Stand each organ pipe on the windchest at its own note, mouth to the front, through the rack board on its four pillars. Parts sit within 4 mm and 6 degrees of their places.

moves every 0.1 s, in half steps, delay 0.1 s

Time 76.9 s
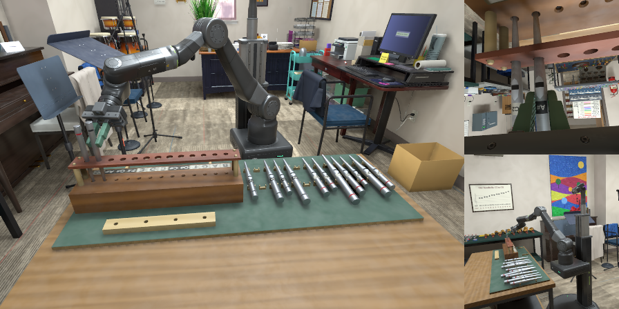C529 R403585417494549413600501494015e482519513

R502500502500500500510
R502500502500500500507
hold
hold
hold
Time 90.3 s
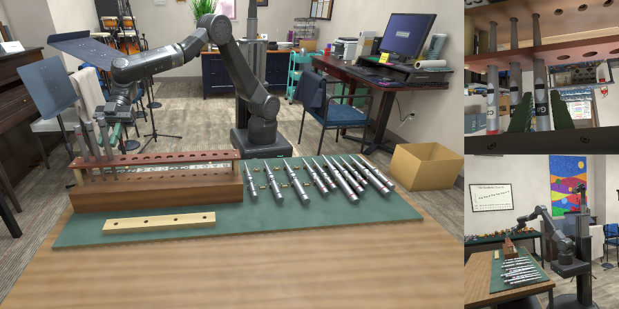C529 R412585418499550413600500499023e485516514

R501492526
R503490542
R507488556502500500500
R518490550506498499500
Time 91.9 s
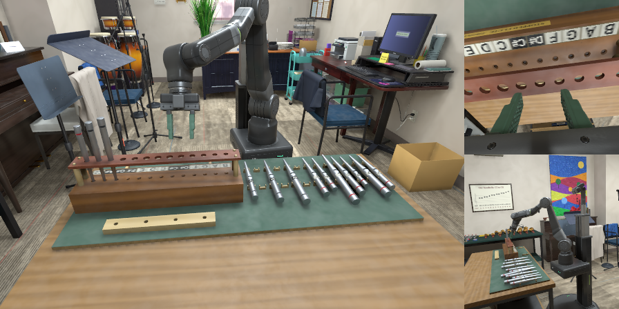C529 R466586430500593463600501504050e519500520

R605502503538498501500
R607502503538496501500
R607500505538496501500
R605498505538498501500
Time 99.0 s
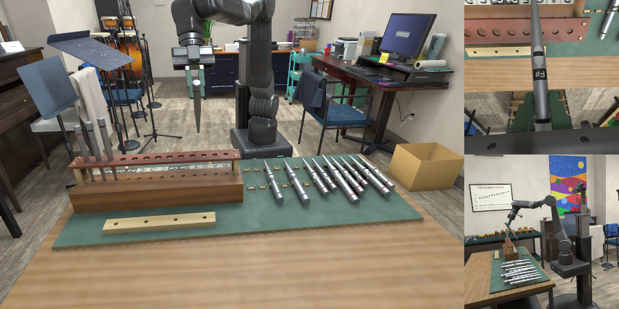C529 R474553425510585449598499519018e525497529

R392494487465498494500
R392492487465498494500
R394492489465498492500
R396492489465498492500
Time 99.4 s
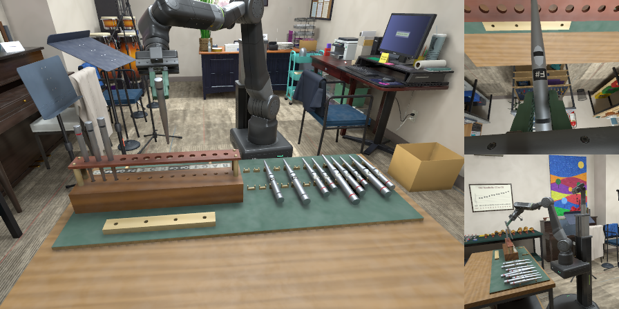C529 R451552422515569429598500521018e513500525

R402496490471498494500
R412502493479498497500
R431506494488500499500
R449508496
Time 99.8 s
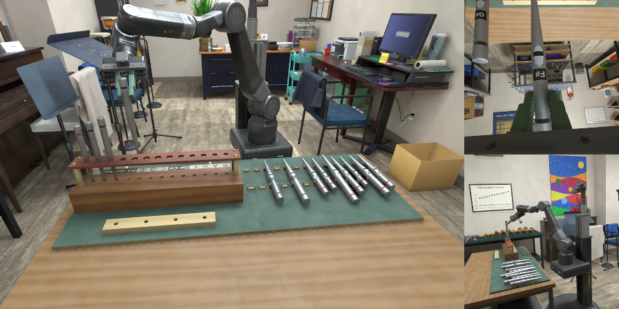C529 R429552420520552417597499523018e496508520

R469504498
R488502499
hold
hold
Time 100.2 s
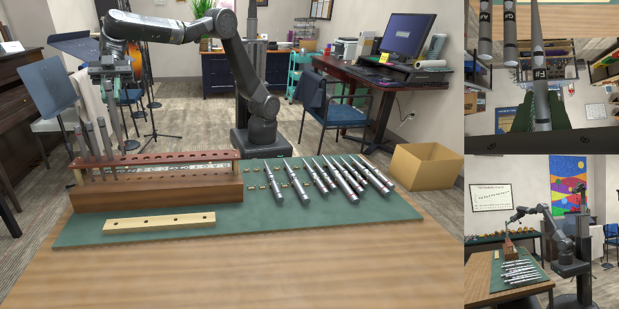C529 R421553419519551416597500522018e490512518

hold
hold
R504498501498500498500
hold
R502498502500500500500
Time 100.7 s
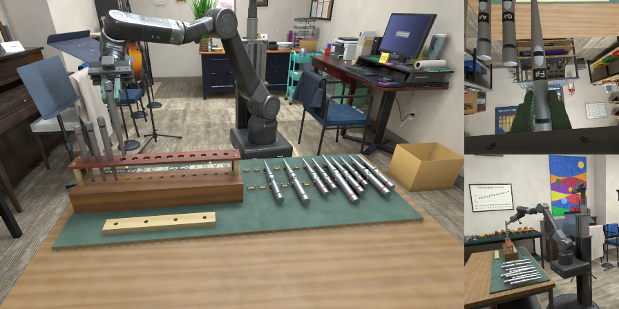C529 R422553419519550415598500522018e490512518

hold
hold
hold
R498508500498502500500
R496520499
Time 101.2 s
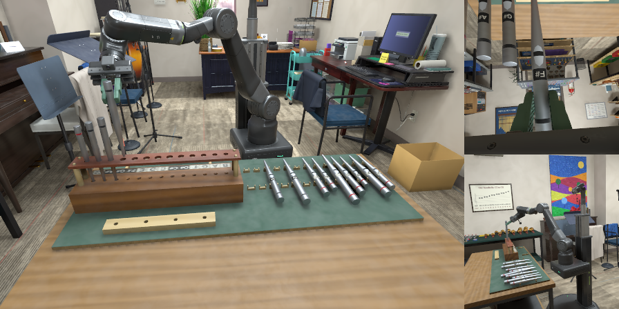C529 R422553419519550416598500522018e490512518

R496536500498502500500
R498544500
R502548502
R502548502
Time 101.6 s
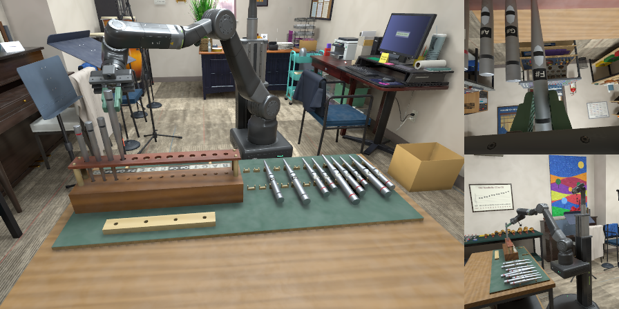C529 R421560418518549415598500521018e489513517

R502544502
R500538502
R502528502
R502520502
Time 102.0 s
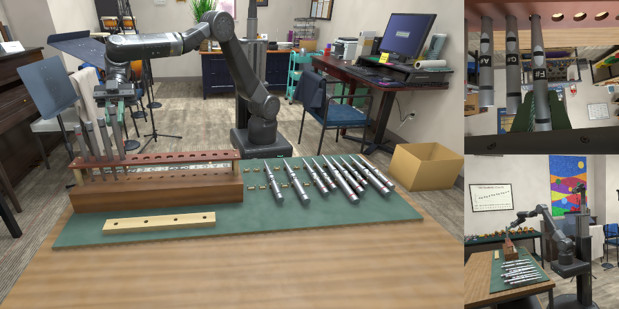C529 R421570418518549415598500521018e487514516

R502516502
R502514502
R502508502
hold
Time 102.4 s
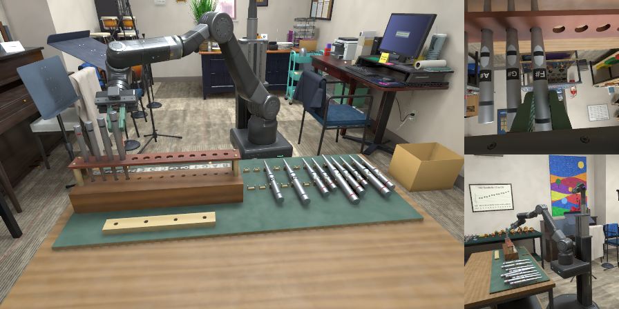C529 R421574419518549415598500521018e487515516

hold
R502500500500500500510
R502500500500500500505
hold
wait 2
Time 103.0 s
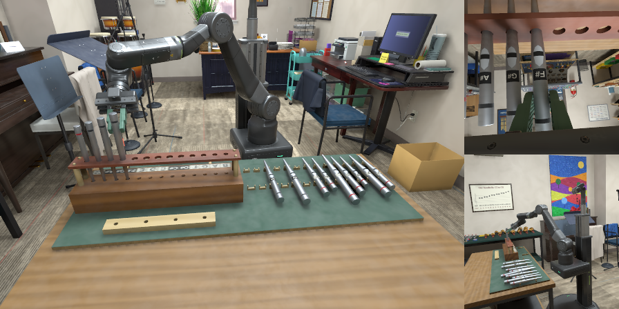C529 R421575418518549415598500521028e486515516

hold
R499496512
R495494527
R495490543
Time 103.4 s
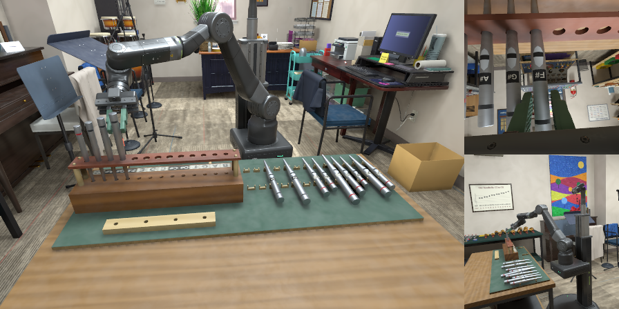C529 R421575419518549415598500521023e486515516

R497488555502500502500
R514492551506500501500
R539502535510500503500
R567510518517500504526
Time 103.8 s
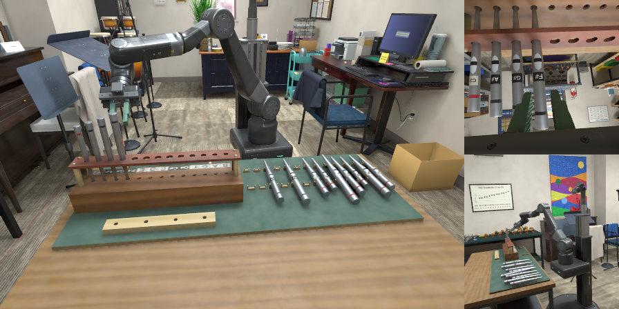C529 R420573429518551416598500521023e489511521

R590516511523502503500
R604518511525502505500
R610520512527502507500
R610520512527502507500
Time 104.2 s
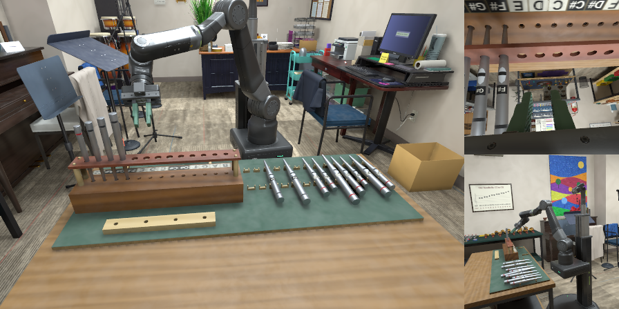C529 R438577432515563424598500520033e502504525

R610520510527502505500
R610520512527500505500
R610520512529500504500
R610518512529502504500
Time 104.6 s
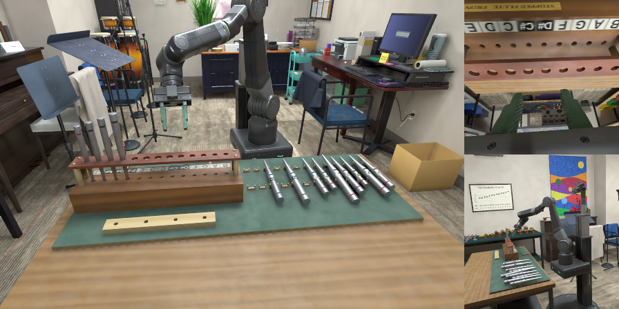C529 R461581435511577437598500518049e518498529

R611518514527502505500
R611518514527502505500
R611518514527502505500
R610518512527502503500
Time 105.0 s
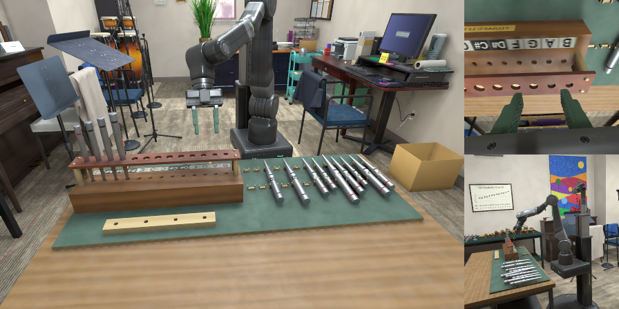C529 R484585437507589454599500517049e529495534

R611518514527500503500
R611520514527500503500
R610520512527502503500
R608522511527502503500
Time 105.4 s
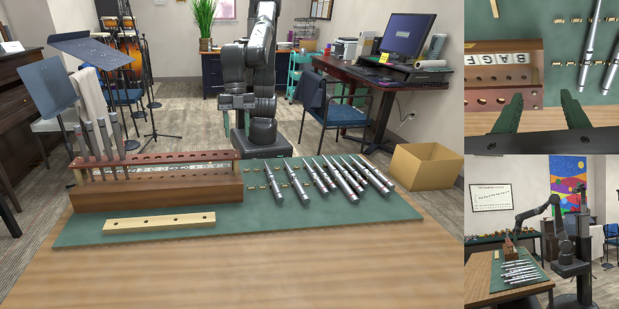C529 R508589440504596472599500516049e535495535

R608522509527502503500
R610522508527502503500
R610524507527500503500
R607524505527500503476
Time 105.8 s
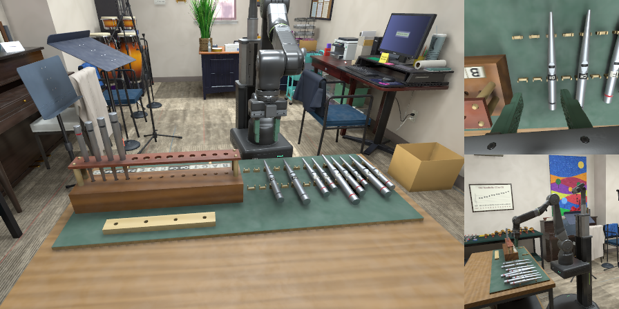C529 R531594442501600492599501514049e541496530

R607524505527502503500
R608524507526502501500
R610524507526502501500
R607524505528502501500
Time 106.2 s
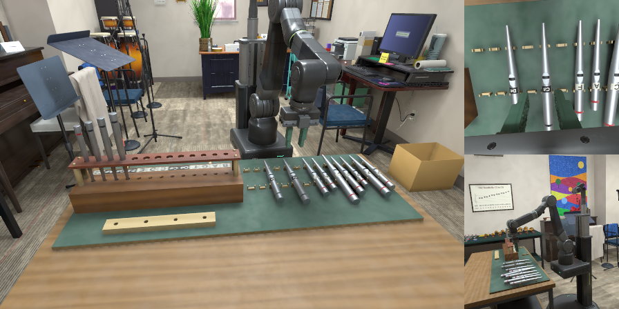C529 R554599443498599511599501513025e549499519

R607524505528502501500
R607522505526502501500
R609522505527502503500
R603522505524502501500
